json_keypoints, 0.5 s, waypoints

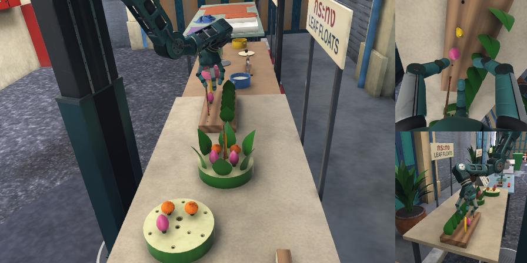R 180 399 132, 6 2 -100, 100 1 6, 54, tips 0 -35 152, 31 18 153, -30 18 153. Base. Camera 690 -760 629, -40 77 -50, 90 42 -8
{"arm": {"points": [172.0, 396.5, 252.1, 143.1, 398.3, 130.0, 216.4, 398.8, 134.8], "thumb": [0.0, -34.7, 152.2], "index": [30.5, 17.6, 152.7], "middle": [-30.5, 17.6, 152.7]}, "base": [0.0, 0.0, 0.000]}

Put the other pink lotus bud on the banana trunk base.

{"arm": {"points": [163.7, 401.9, 234.2, 126.3, 401.7, 114.3, 200.3, 402.2, 114.1], "thumb": [0.0, -34.8, 152.1], "index": [30.5, 17.8, 152.6], "middle": [-31.0, 17.8, 152.6]}}
